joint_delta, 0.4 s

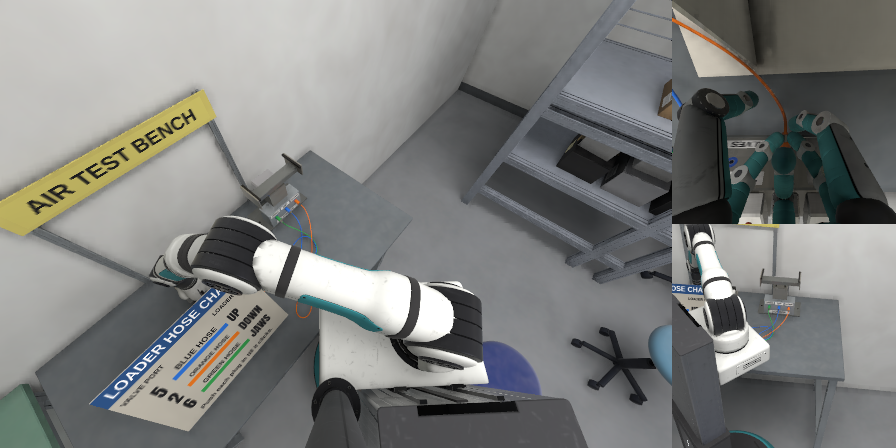R joints -74 67 72 -2 38 -7, 248 622 906, 4 4 -100, 13 99 4, 45, tips 0 -59 146, 21 -7 147, 8 9 150, 12 -17 93, -8 -2 148. Torso joints 869. Base. Camera 6 189 1796, 48 -2 -87, -4 -100 0

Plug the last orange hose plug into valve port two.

R502506487501507497485t500500500i500500500m492493495r500500501l510507493 B500500500
